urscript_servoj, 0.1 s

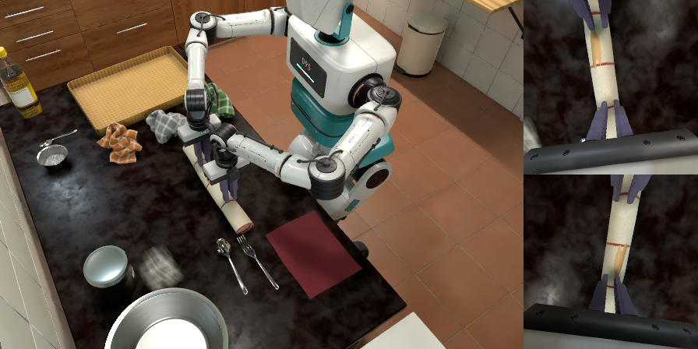R joints 94 16 -101 85 -85 80 -28, 487 -44 810, 1 0 -100, 100 9 1, 15. L joints 91 32 -96 96 90 -84 -21, 472 130 812, 0 0 -100, -100 -9 0, 16. Torso joints 274. Base. Camera 755 910 1897, -29 -57 -77, -89 45 0
servoj([1.6448, 0.2861, -1.7669, 1.4753, -1.4921, 1.3991, -0.4803]) # right
rq_move(225) # right
servoj([1.5894, 0.5636, -1.6822, 1.6791, 1.5756, -1.4663, -0.3684]) # left
rq_move(224) # left
set_torso([0.274])
set_base([0.000, 0.000, 0.0000])

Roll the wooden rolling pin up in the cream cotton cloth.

servoj([1.6422, 0.2855, -1.7682, 1.4717, -1.4921, 1.3982, -0.4832]) # right
servoj([1.5861, 0.5611, -1.6834, 1.6732, 1.5774, -1.4662, -0.3731]) # left
